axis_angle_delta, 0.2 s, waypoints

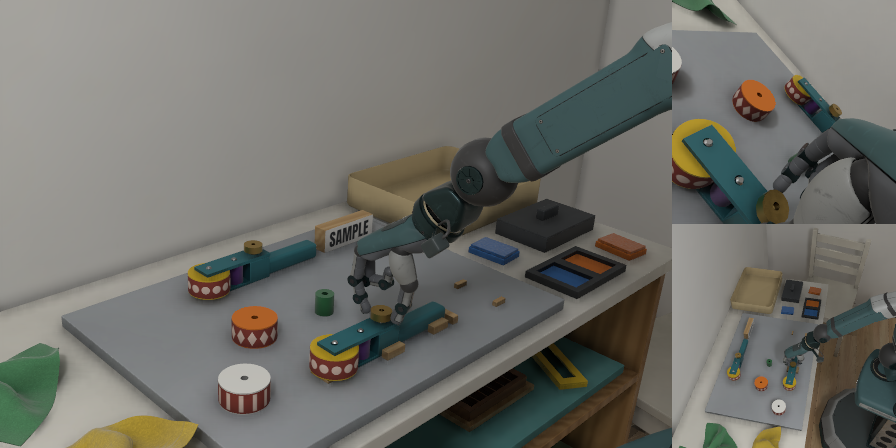R 446 193 897, 0 0 -100, 91 42 0, 17, tips 13 25 124, 18 69 125, 6 45 69. Camera -310 691 1400, 80 -45 -40, -47 -88 4

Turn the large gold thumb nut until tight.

position: 0.0 0.0 0.0; gripper: 0.8; thumb: -1.5 0.7 0.0; index: 1.4 -0.6 0.0; middle: 0.0 0.0 -0.1
